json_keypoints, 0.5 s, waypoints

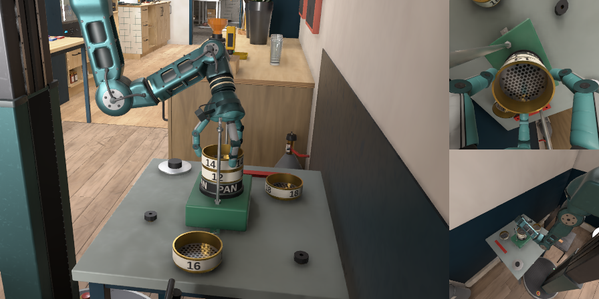R 404 -15 160, 0 0 -100, -47 88 0, 99, tips 0 -59 153, 49 29 153, -50 29 153. Base. Camera 471 -1029 561, -6 93 -36, 100 8 4
{"arm": {"points": [403.6, -15.5, 279.6, 431.4, -67.9, 159.6, 376.0, 37.2, 159.7], "thumb": [0.0, -58.5, 152.5], "index": [49.4, 28.5, 152.5], "middle": [-49.8, 28.8, 152.6]}, "base": [0.0, 0.0, 0.000]}

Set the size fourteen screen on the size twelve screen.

{"arm": {"points": [403.7, -15.6, 292.5, 437.2, -79.6, 172.2, 369.4, 49.1, 172.9], "thumb": [0.0, -72.7, 152.4], "index": [62.4, 35.8, 152.6], "middle": [-62.4, 36.0, 152.6]}, "base": [-0.1, 0.0, 0.000]}
